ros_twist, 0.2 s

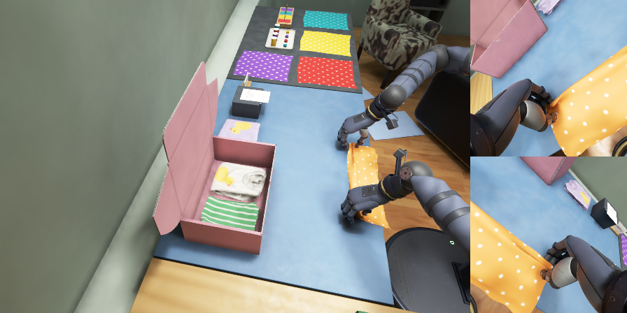R 541 -180 823, -18 -1 -98, 98 6 -18, 19, tips 15 31 123, 21 66 125, 4 64 125, -13 69 123, -29 68 110. L 541 107 823, -18 2 -98, -98 7 18, 19, tips 15 -31 124, 21 -66 126, 4 -65 124, -13 -67 122, -29 -68 110. Base. Camera 812 648 1588, 14 -66 -73, -98 -19 -1

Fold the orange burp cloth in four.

right_twist: {linear: {x: 0.010, y: -0.003, z: 0.002}, angular: {x: -0.05, y: -0.01, z: 0.04}}
right_gripper: {position: 0.036}
right_thumb: {thumb_x: 0.000, thumb_y: -0.001, thumb_z: 0.001}
right_index: {index_x: 0.000, index_y: 0.002, index_z: 0.001}
right_middle: {middle_x: 0.000, middle_y: 0.023, middle_z: 0.000}
right_ring: {ring_x: 0.004, ring_y: 0.005, ring_z: -0.001}
right_little: {little_x: 0.002, little_y: 0.015, little_z: -0.005}
left_twist: {linear: {x: 0.011, y: -0.001, z: 0.001}, angular: {x: -0.04, y: -0.01, z: 0.00}}
left_gripper: {position: 0.037}
left_thumb: {thumb_x: 0.005, thumb_y: 0.000, thumb_z: 0.002}
left_index: {index_x: -0.001, index_y: 0.003, index_z: 0.003}
left_middle: {middle_x: 0.001, middle_y: 0.001, middle_z: 0.003}
left_ring: {ring_x: 0.004, ring_y: -0.005, ring_z: 0.000}
left_little: {little_x: 0.003, little_y: -0.014, little_z: -0.003}
cmd_vel: {linear: {x: 0.000, y: 0.000}, angular: {z: 0.00}}
